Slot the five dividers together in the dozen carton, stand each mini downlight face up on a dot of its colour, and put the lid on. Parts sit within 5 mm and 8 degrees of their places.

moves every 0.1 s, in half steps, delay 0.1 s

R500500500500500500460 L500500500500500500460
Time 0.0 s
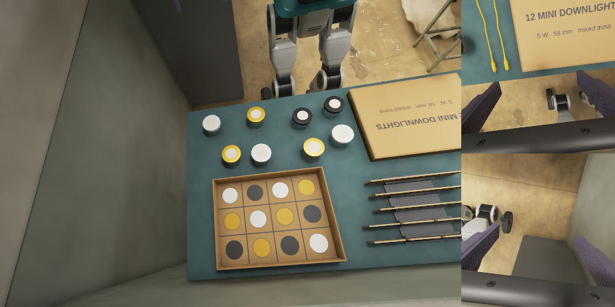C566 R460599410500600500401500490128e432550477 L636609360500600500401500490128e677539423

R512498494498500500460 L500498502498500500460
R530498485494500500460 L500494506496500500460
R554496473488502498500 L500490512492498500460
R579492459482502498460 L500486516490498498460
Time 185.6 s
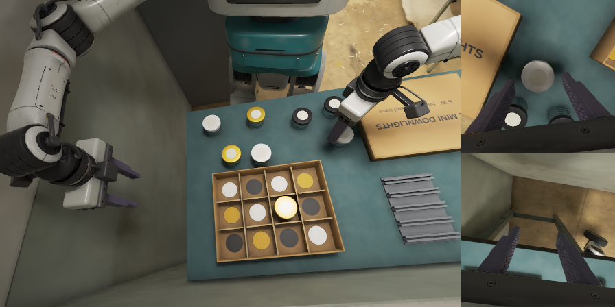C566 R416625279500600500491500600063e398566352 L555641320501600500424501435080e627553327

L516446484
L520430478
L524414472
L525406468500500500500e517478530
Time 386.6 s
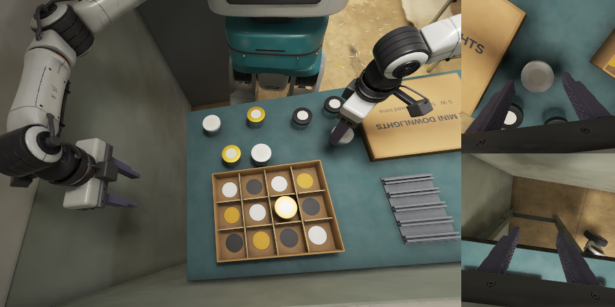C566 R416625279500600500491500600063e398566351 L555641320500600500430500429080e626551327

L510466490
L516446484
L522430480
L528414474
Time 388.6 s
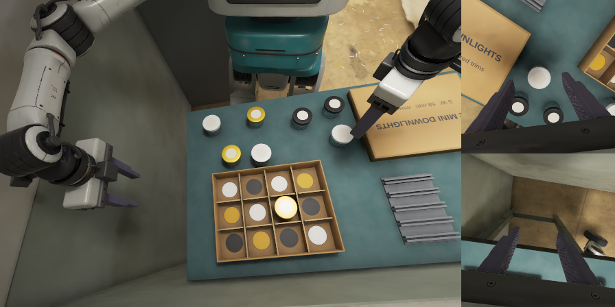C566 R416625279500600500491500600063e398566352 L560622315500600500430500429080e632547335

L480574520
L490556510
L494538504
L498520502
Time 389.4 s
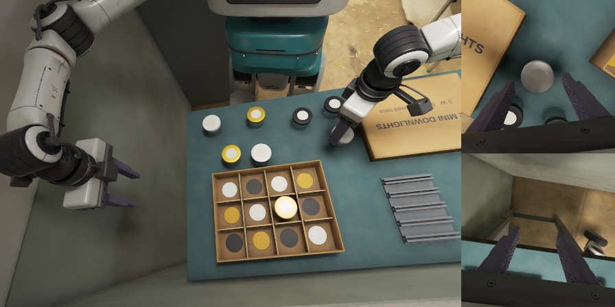C566 R416625279500600500491500600063e398566351 L555641320500600500430499429080e626551327

L510466490
L516446484
L522430478
L528414474e521482536
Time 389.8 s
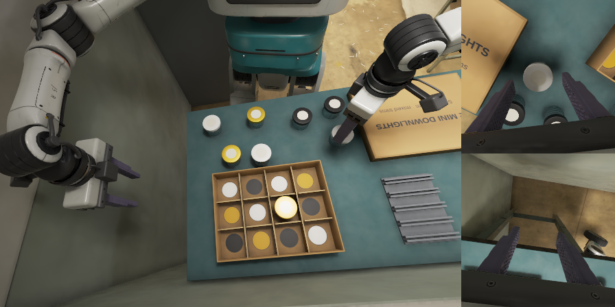C566 R416625279500600500491500600063e398566352 L557634318500600499430499429080e629550331

L530406471502500498500e517478532
L528412474e510484522
L524426478e506488516
L518446482e502486510
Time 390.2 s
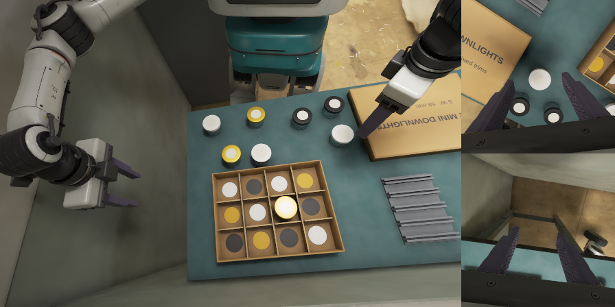C566 R416625279500600500491500600063e398566352 L563615312500600500430500429080e634546338

L512464488e500492504
L506482494
hold
L500500500
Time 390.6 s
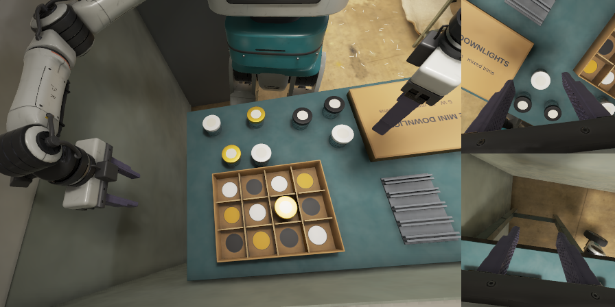C566 R416625279500600500491500600063e398566352 L566606309500600500430500429080e634545340

hold
L498502500
L494516506
L488532512
L480552520
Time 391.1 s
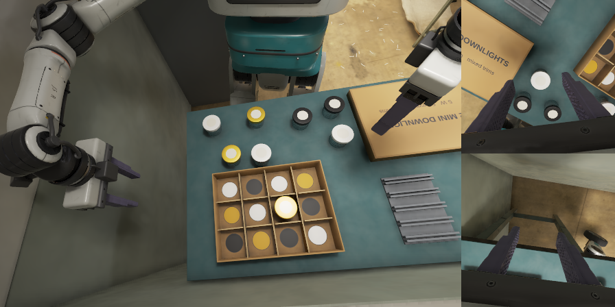C566 R416625279500600500491500600063e398566352 L565607310500600500430501429080e634545339

L472570526
L469584531e484506474
L469592533e479506468
L472586526e479512466
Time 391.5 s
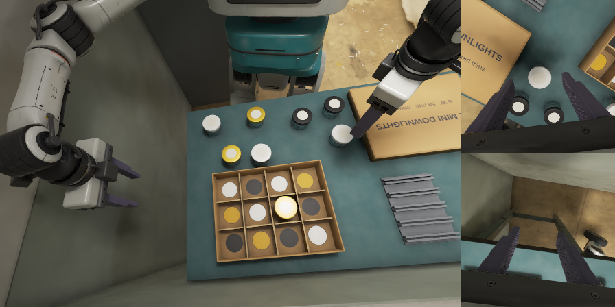C566 R416625279500600500491500600063e398566352 L560622315501600500430501429080e631546335

L480574520e477516468
L488556510
L494538504
L500520502
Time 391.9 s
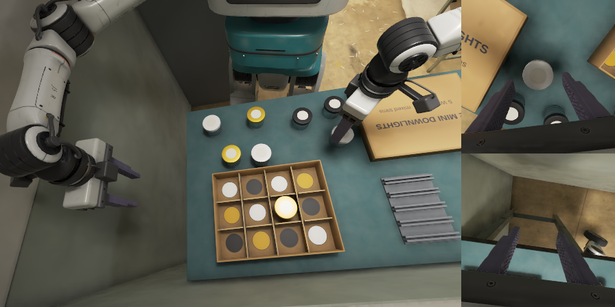C566 R416625279500600500491500600063e398566351 L555638320501600500430501429080e626549328

hold
hold
hold
L504484496
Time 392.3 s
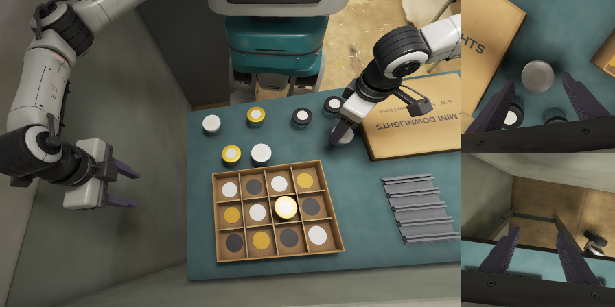C566 R416625279500600500491500600063e398566352 L555641320500600500430500429080e626550327

L510466490
L516446482
L522430478
L526414474
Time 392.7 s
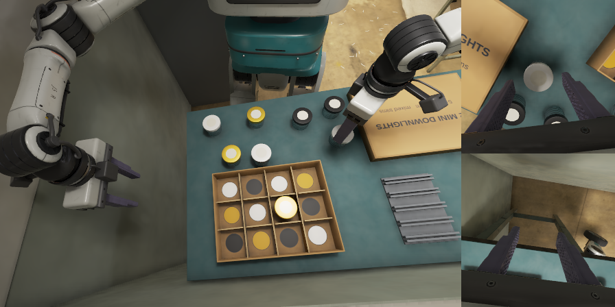C566 R416625279500600500491500600063e398566352 L557634318500600500430500429080e629549331

L530406471
L528412474500500500500
L524426478
L516444482
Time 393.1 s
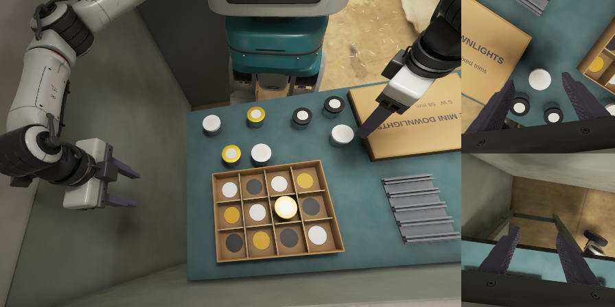C566 R416625279500600500491500600063e398566352 L563615312499600500430500429080e634548338

L510464488
L506482494
hold
hold
